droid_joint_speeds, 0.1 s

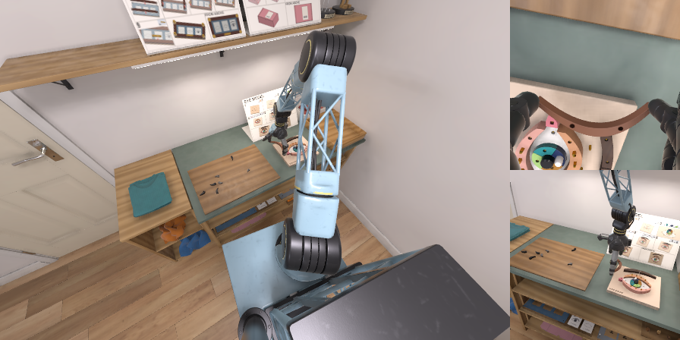R joints 28 47 9 99 -12 35 -27, 704 -248 81, 0 0 -100, 96 27 0, 125, tips 0 -76 176, 30 102 174, 0 73 179, -30 104 173. Torso joints 521. Camera 9 176 903, 55 -21 -81, -36 -93 0

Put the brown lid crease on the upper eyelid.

[0.55, 0.13, 0.45, -0.19, -0.46, 0.15, -1.58, 0.27, 0.000, 0.000, 0.000, 0.000, 0.000, 0.000, 0.000, 0.000, 0.000, 0.000, 0.000, 0.000, -0.001]
